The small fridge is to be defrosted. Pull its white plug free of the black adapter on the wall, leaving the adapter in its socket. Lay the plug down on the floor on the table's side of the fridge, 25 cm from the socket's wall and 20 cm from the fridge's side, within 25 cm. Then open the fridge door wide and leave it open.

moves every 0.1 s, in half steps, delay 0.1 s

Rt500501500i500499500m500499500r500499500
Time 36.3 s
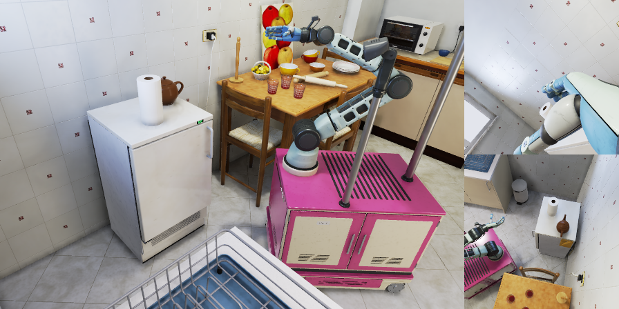C534 R559582605423500436436497577080t513490603i518589604m503590605r489590602l476588586e704633606

R492498511501502502500t500509501i500491501m500491500r500491500l500493504
R479494530502508504500t500511501i500487501m500488500r500488500l500491504
R465494548501512506500t500515501i500486501m500488500r500488500l501491504
R455494559502514508500t500513500i500488500m500488500r500488500l501491503
R445498570500518509500t500512500i500489500m500488500r500488500l500489502
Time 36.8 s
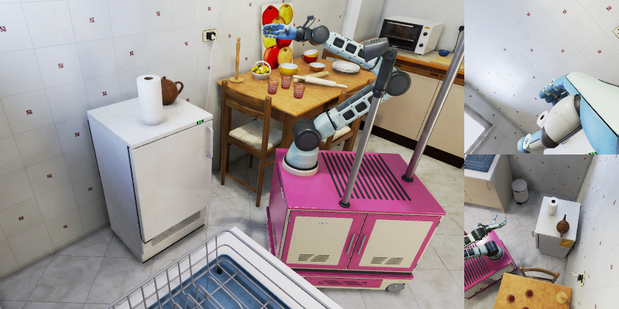C534 R553581613419498441441494581061t513503605i518575606m503577605r490577602l477579590e701630606

R436502581499522512500t500512500i500490500m500488500r500488500l500484501
R435506588497526512500t500511500i500490500m500488500r500489500
R433512593494528510500t501511498i500495499m500498499r500495500l500496500
R435516597491530509500t500501500i500496500m500497500r500497500l500498500
R439518600491530509500t500505499i500495499m500497499r500498500
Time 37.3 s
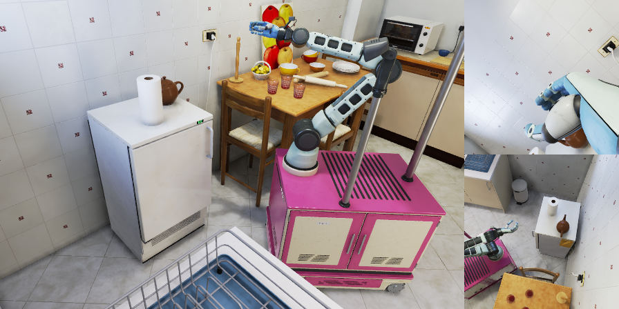C534 R535583638409489461461492592029t513520604i518561605m503563605r490562602l477563592e688617607

R447518603489532510500t501519495i500487498m500492499
R453516606488532508500t500505500i500497500m500499500
R457516606489532505500t501516495i500493498m500496499
R459516610491534504500t499488503i500508501m500502501
R464516610493534503500e393454475
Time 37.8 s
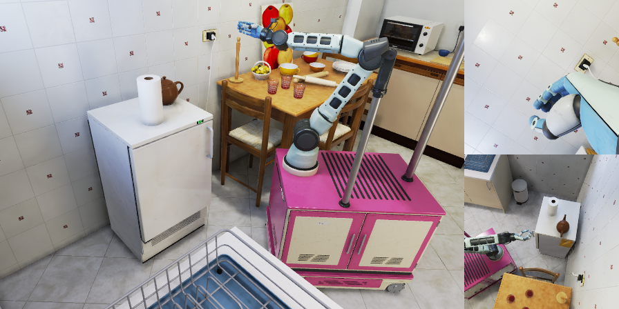C534 R521588668402481490490500600010t513532602i518552604m503558604r490560602l477562592e666602604

R466518611493534503500
R468518610494534501500
R470520609495532498500
R472522610495532498500
R471526611496532495500
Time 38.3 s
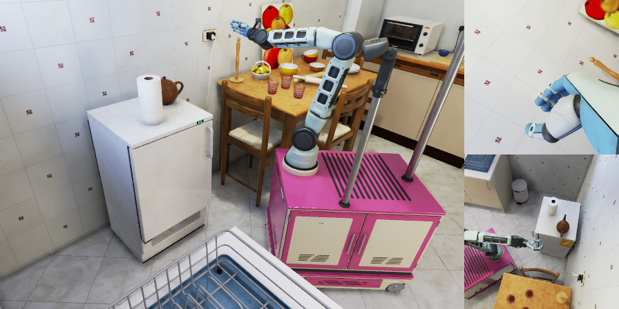C534 R513593700404481522521505598028t512519605i518560605m503560605r490560602l477562592e637592602

R472530609497530495500
R472534610497528493500
R473536608496528491500
R472540604498526490500
R471544602498524490500
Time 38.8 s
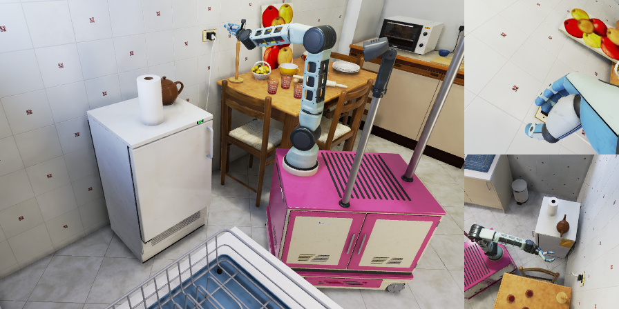C534 R505603732413489547547506588028t512519605i518560605m503560605r490560602l477562592e608589613

R470550600497524488500
R474552594496522486500
R473554588496520486500
R475550574495516489500
R481546562495514489500
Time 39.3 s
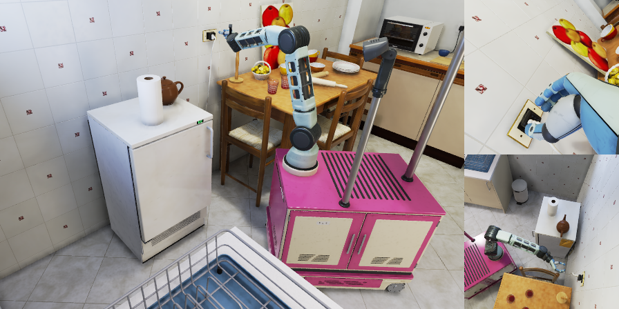C534 R497618759423501564564502577028t512519605i518560605m503560605r490560602l477562592e583594629

R486534546498510492500
R488528535499508494500
R494516520498506496500
R499504507499502498500
hold
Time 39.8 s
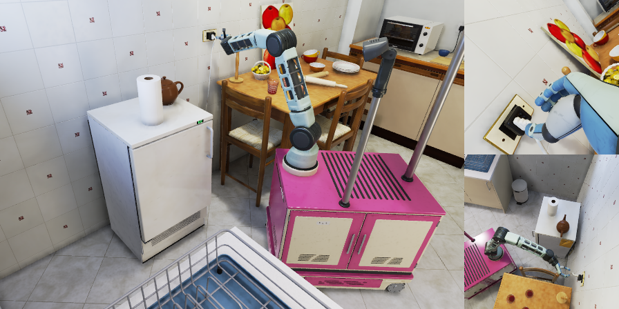C534 R493627769429507570570500571028t512519605i518560605m503560605r490560602l477562592e570600637

hold
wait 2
R505494496
R505492496
hold
hold
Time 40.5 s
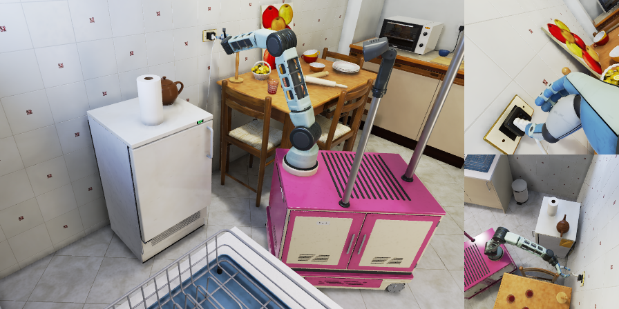C534 R494626769429507570570500572028t512519605i518560605m503560605r490560602l477562592e570600637

R495500509
R485504520
R479506530
R476506533
R474506534
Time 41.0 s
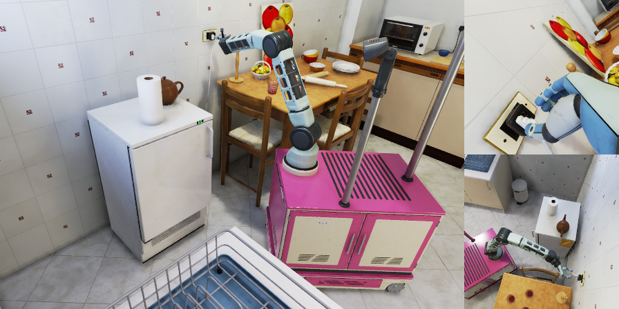C534 R490628775429507570570500571028t512519605i518560605m503560605r490560602l477562592e566603641

R473504532
R475502527
R479500521
R484498514
R491498509
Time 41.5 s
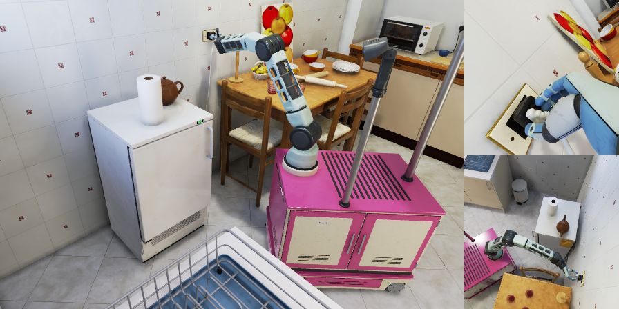C534 R483629783429507570570500572028t512519605i518560605m503560605r490560602l477562592e559609648

R497498504
hold
R497496499500500500500i500501501
hold
hold
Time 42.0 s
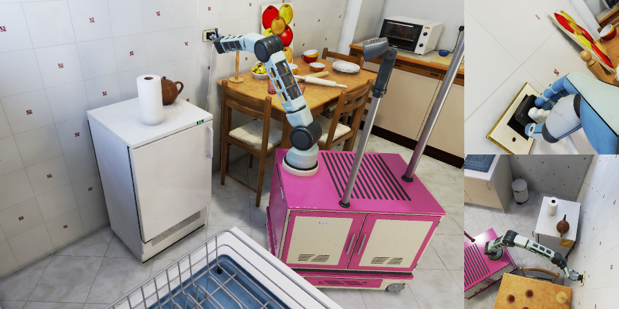C534 R482629784429507570570500571028t512519605i517559605m503560605r490560602l477562592e557611649

Rt500506500i500497501m500496500r500495500l500496500
Ri500496500m500495500l500495500
Rt500506500i500495500m500495500r500495500l500495500
R496498500t500505500i500494500m500495500r500494500l500495500
Rt500505500m500495500r500495500l500495500
Rt500501500i500493500m500495500r500494500l500495500
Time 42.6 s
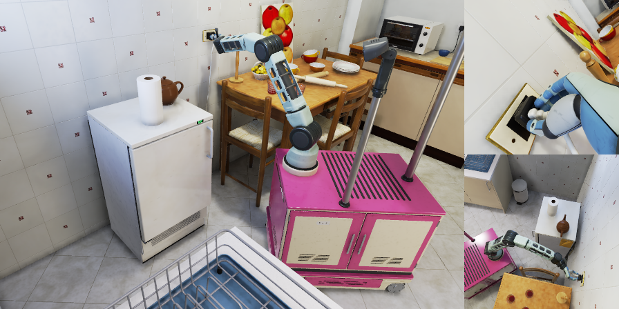C534 R483629784429507571571500571018t512525605i517557606m503554605r490554602l477556592e557611649

Ri500491499m500495500r500494500l500495500
Rt500500499i500490499m500495500r500494500l500495500
Ri500489499m500495500r500494500l500495500
Ri500491499m500494500r500495500l500495500
Rt500503500i500491499m500499500r500496499l500495500
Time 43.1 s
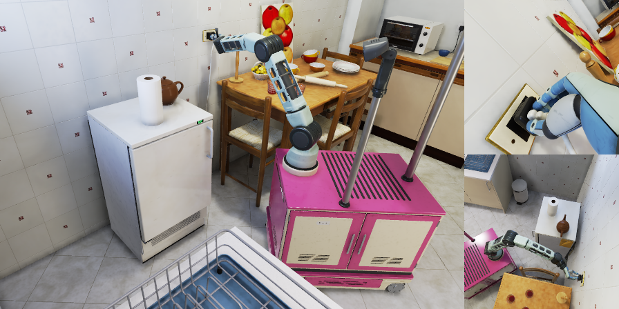C534 R483629784430507571571500571013t512524605i517551607m503547606r489546603l476548592e558611649

Rt502519494i500489495m500496497r500497499l501496500
Rt504534485i499482491m501493495r501496498
Rt506542475i499476486m501489493r501495497
Rt505540477i498474486r501495498l500499500
Ri497472486m500485492r500498499l500499500
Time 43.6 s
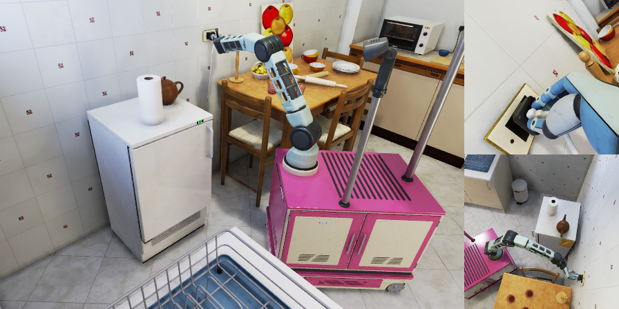C534 R483630784430507571571500570009t513528604i519551607m504547606r490541601l477543592e558611649

Rt505536479i498470485
Rr501498499l500499500
hold
hold
hold
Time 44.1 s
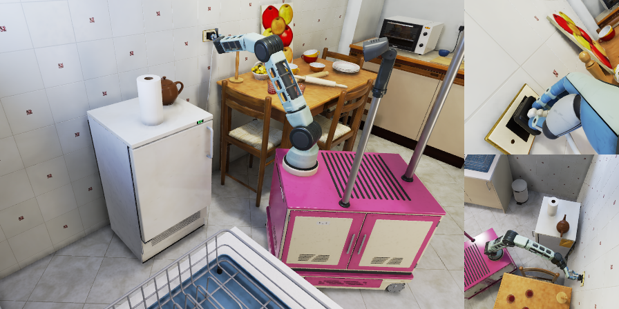C534 R483629784430507571571500570008t513528604i518551607m505547606r490541601l477541592e557611649

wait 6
R494498496
R497498495t506536479i498470484m499484491r500499500
R499496494
R502496490
R507496486
R510496484i498475486m499482489r500497499
R514494482
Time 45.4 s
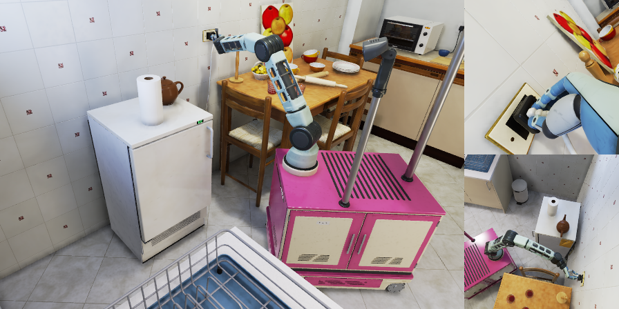C534 R483630783429507570571500571006t514529604i518547606m505548606r490541602l477541592e558610648

R517492481
R520492477t505537478i498476488m499486493r501496498
R523492474
R520494477
R520496482i498475486r500499500
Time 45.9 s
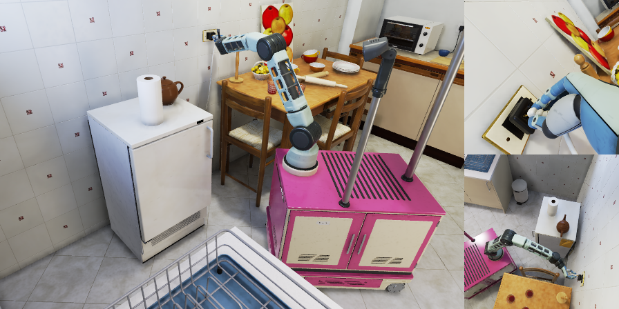C534 R486630779429507570570500571005t514529604i518548606m500546606r490537600l477541592e561607645

R518498483
R518496483t503536478i498474486m504487493r500501501
R516496486
R512494488
R509496491
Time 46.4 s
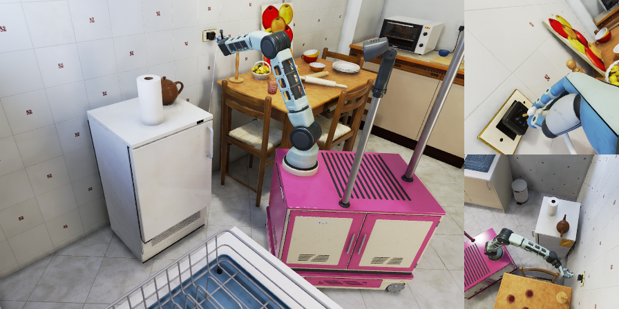C534 R490630776429507570570500571005t515529604i518548606m500546606r490537601l477541592e565604642

hold
hold
Rt502536478m504486492
hold
hold
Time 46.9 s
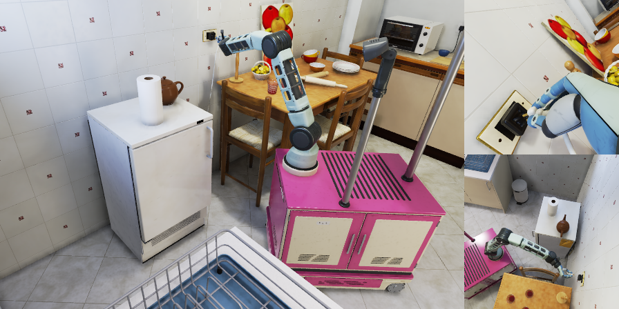C534 R491630775429507570570500571005t515529604i518548606m501546606r490537601l477541592e566604641

hold
Rt501536478m504485491
hold
hold
Rm501486492
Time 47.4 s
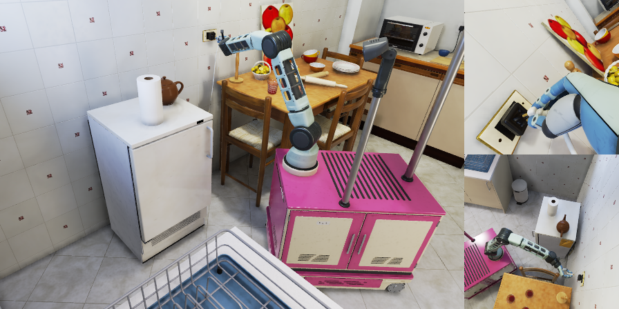C534 R491630775429507570570500571006t514529604i518548606m503547606r490537601l477541592e566604641

hold
Rm499486493
Rm496487494r500498499
Rm498485493
Rt506535479m502482490
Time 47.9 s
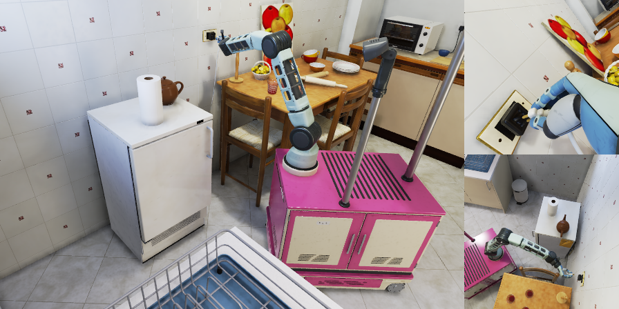C534 R491630775429507570570500571006t511530603i518547606m502549607r490539602l477541592e566604641

Rt504530485i498479490m501484492r500499500
Rt504526488i498482491m497488494
hold
Rt505528487m495489495r501499499
Rt506528486m499487493
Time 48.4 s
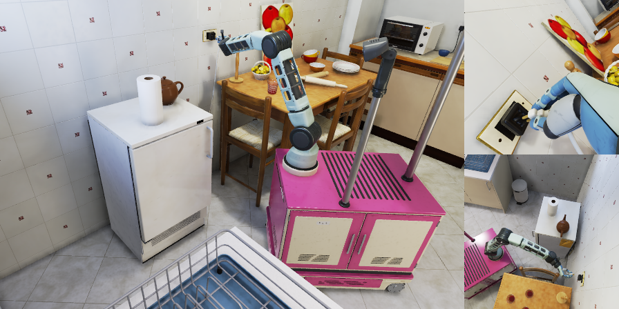C534 R491630775429507570570500571006t510529604i517547606m506549607r489540603l477541592e566604641

R498498487500498500500t505527488
R492502473499496498500t505526488m500486493r500498499
R487508458496494497500m499487494r500498499
R482514444496492495500
R477514433497488495500r500501501
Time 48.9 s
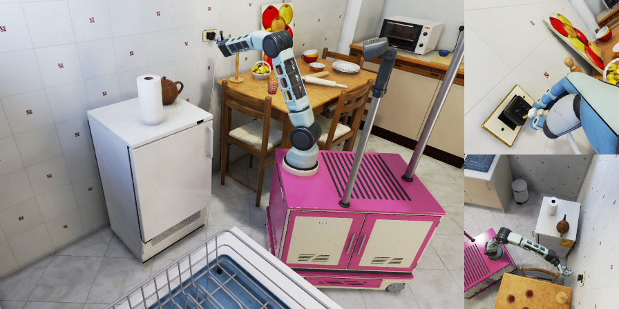C534 R489631770427509568568500573006t512529604i517548606m503549606r489538601l477541592e567602639

R472520422497486493500
R471524416496486491500
R467532407496484491500
R469544406495482489500
R470560408495482485500t505527488i500481492r500501500
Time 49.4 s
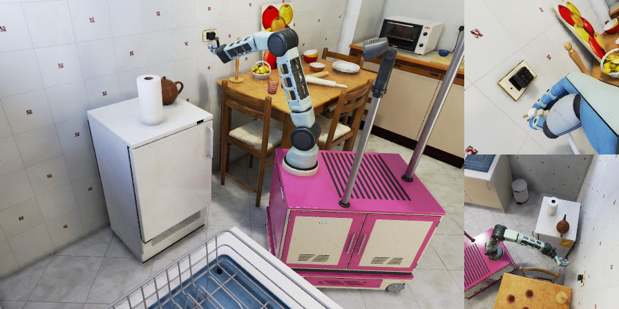C534 R480639748420516558558498581006t512529604i517548606m505549607r489539602l477541592e572598631

R476576421494484483500
R484590437493486481500
R492600455492490479500
R502606471494492478500
R507610481494494478500
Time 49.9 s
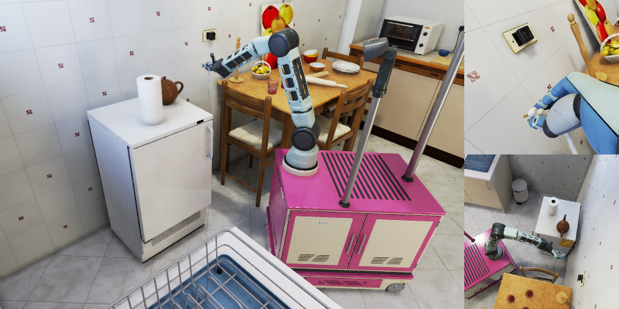C534 R474662729417533545546495589006t512530604i515549606m505549607r490538601l477541592e571598627

R509614487493494477500i501480491
R508612489493494477500
R509612491494494478500
R511612490494494478500i497481491r501500500
R510610489494494478500t505528486r500499499
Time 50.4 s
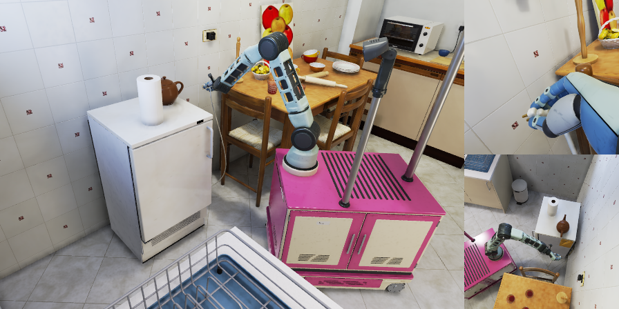C534 R475695725424553538539491592006t513529604i520547606m505549607r489539602l477541592e559604632

R507612488494494478500
R506610490494494478500t506529485i497481491m499486493r500498499e450542535
R509612491493494481500e451546536
R509612491493492481500t506530484i498479490
R507612488493492481500t505530484i500477489m502486492r500502501
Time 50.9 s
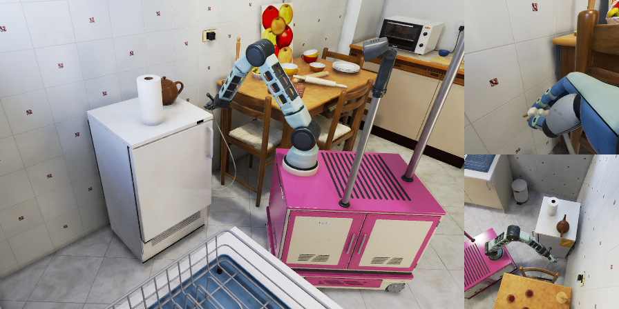C534 R477727723434569530532489594006t514530604i516549606m503548606r490537601l477541592e546615641

R508610489494492483500t503530484m502486492r499504502
R509612491492492484500i500476488m501487493
R509612491492492484500t501531483m496489494r501498499
R508614489493492486500t501532482
R506610490494492487500t501533481
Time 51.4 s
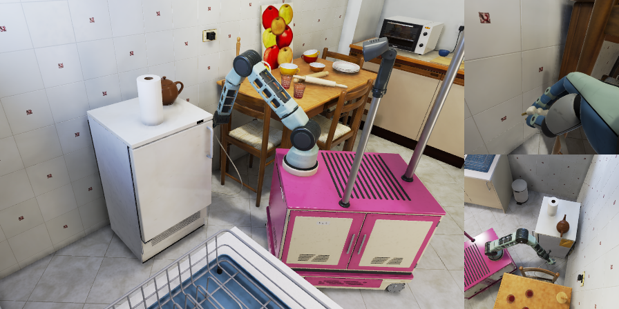C534 R479760720445581520522491597006t516529604i518548606m508547606r489539602l477541592e531632650

R507612492494492487500i498476488m500487493
R507614492492492488500t503534480m501486492r500498499
R507612492493492490500i498475487
R506612493494492492500t503535480i498474487m500486493
R506614493495492494500t502536479m497488494
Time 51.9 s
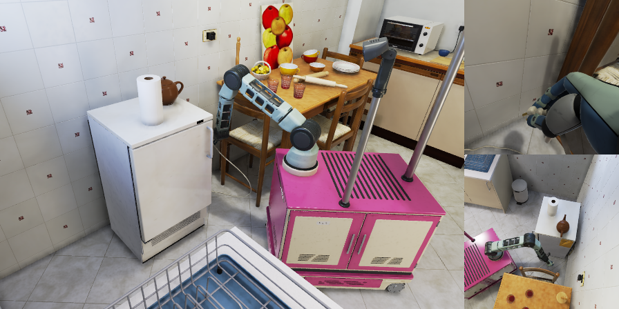C534 R481792717453588511514495599006t516529604i518548606m507547606r490536600l477541592e520655660

R505612496495494494500
R505616496493494494500
R505612496494494496500m497486492
R505616496495494498500
R504616498496494500500
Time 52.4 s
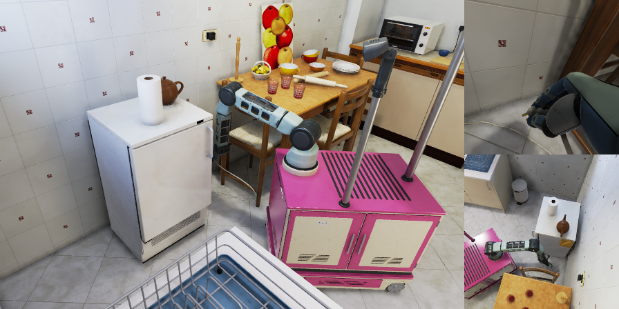C534 R482825716458591503507500600006t515530604i519548606m504548606r491535600l477541592e514682668

R504614498496494502500t503536478i497474486m504484491r500501501
R503614496
R504612498499496503500
R505614497498496505500t502536478m500486492
R505610497499496507500
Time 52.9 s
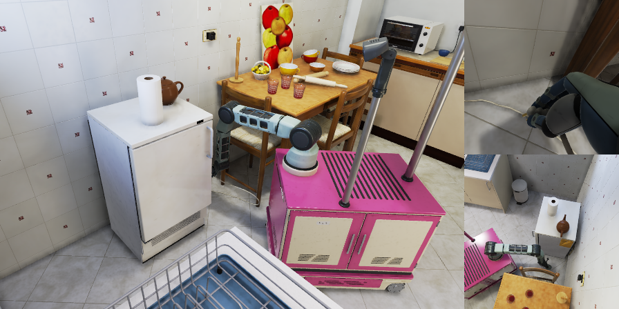C534 R483858715457590498502503600006t515529604i519548606m505547606r491536601l477541592e515713674

R504606498501496506500m498487493
R504598498502498508500m496488494
R503588496502500508500
R504574498503500505500m502484491
R504562498504500505500
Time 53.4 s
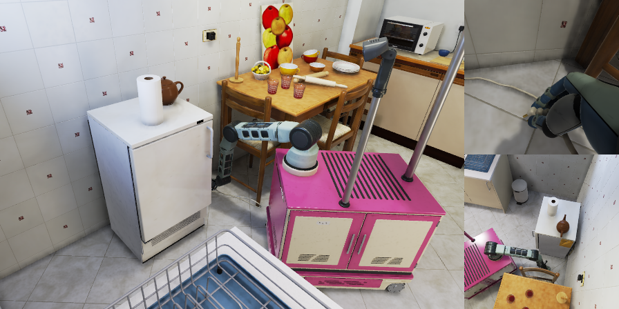C534 R483886715452588497500503600006t514530604i519548606m503548606r491536601l477541592e523744674

R502548499504500505500
R502536499504500505500
R500522500
R502508499
hold
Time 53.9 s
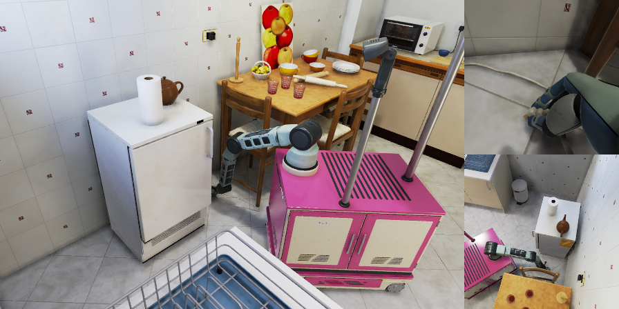C534 R484900714450586500500500600005t514529604i518548606m501547605r491535600l477541592e528760670

hold
hold
Rt502536478m503484491r499502500
R500498500
R498498501
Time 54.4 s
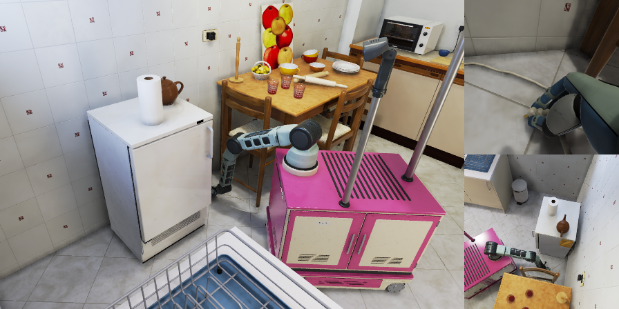C534 R484900714449586500500500600005t514529604i518548606m502547606r491535600l477541592e529760670

Rm500486493r500499500
R498496501i497474486m499487494
hold
Rm499486493r500501500
Rm501484492r500502501
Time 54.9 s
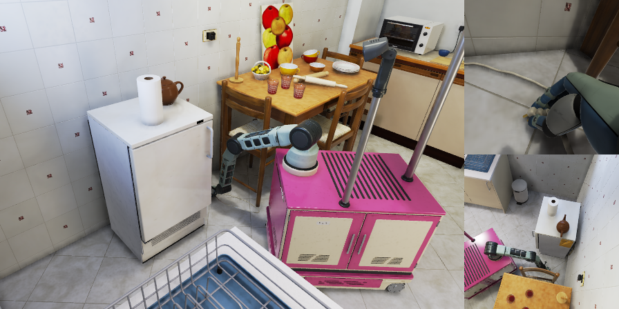C534 R483900715449586500500500600006t513530604i518548606m503548606r490536600l477541592e529760670

R501498502m502483491
R501502502m504482490r500499500
R500506500m502484491
R500506500m500486493r500499499
R500506500m500485492r500502501
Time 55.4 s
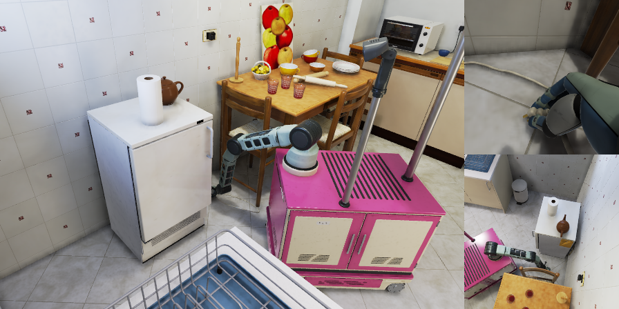C534 R483901715449586500500500600006t513529604i518548606m504548606r490536601l477541592e529761669

R500506500
R500506500m499487493r501500500
R502508499m495490495r501498499
R500496500
R501496497t504535479m497486493r500497498
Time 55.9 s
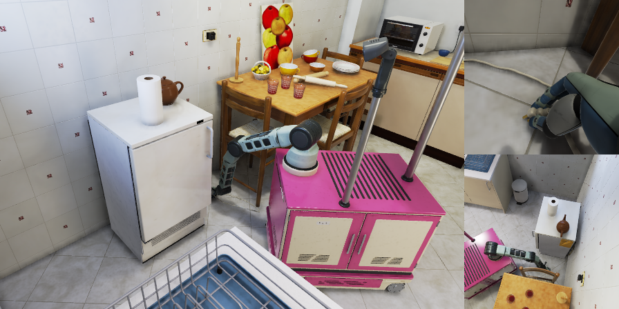C534 R483903715449586500500500600006t512530603i518547606m507549607r490538601l477541592e530764669

Rm500483491
hold
Rt505535479m503481489r500499500
Rr500501501
hold
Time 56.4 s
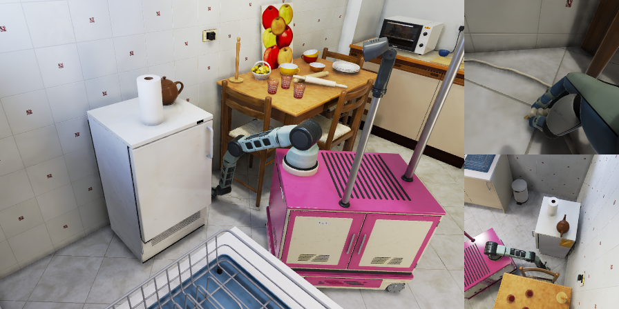C534 R483903715449586500500500600006t512530604i518548606m501548606r490536600l477541592e530763669

Rm502483491r500503501
hold
Rt503532483i498477488m501486492r500501501
Rt501514495i499490496m501494497r500499500
Rt500499500i500501500m501500500
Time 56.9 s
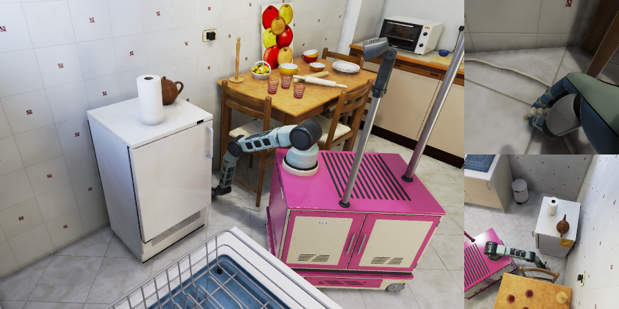C534 R483903715449586500500500600006t513530604i518548606m502548606r490537601l477541592e530763669

Rt500498500i500501500m501502500r500502500l500502500
Rt499497500i500502500m500503500r499504501l500504500
Rt499497500i500503500m500505500r500506500l500505500
Rt499491500i500511499m500510500r499520502l500516500
Rt499482499i500518498m500513499r499531501l500520501
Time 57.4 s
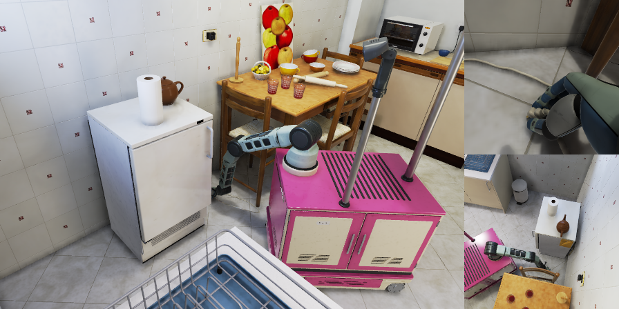C534 R483903715449586500500500600013t513525604i518551606m503551606r490539601l477545592e530764669

Rt499480499i500516499m500514499r499533499l499518501
Rt499483499m500510499r501524497l500512500
Rt500491500i500503500m501506500r501508499l501508499
Rt500502501r500497501
Rt500506501r500494502
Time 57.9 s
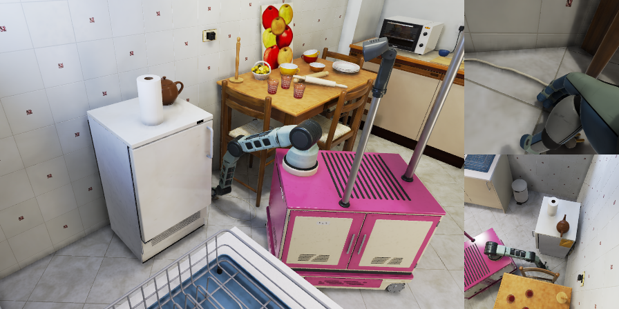C534 R483903715449586500500500600052t512503603i518569605m503568605r490576600l476567593e530764669

Rr500495501
Rt500504500
hold
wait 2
R500496500
R500484500
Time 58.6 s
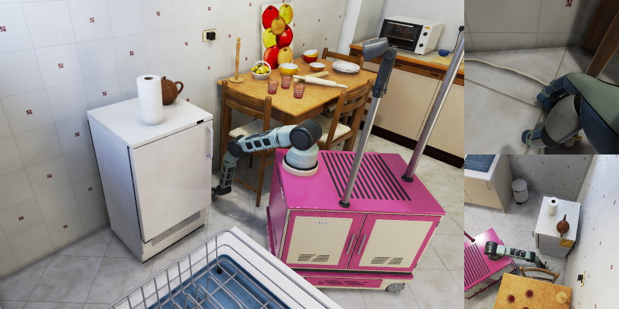C534 R483903715449586500500500600046t512510604i518569605m504569605r490569602l477570592e530764669

R501466502499500498500
R501448502496500495500
R501432502494498492500
R502416504493490486500
R500402504488480479500
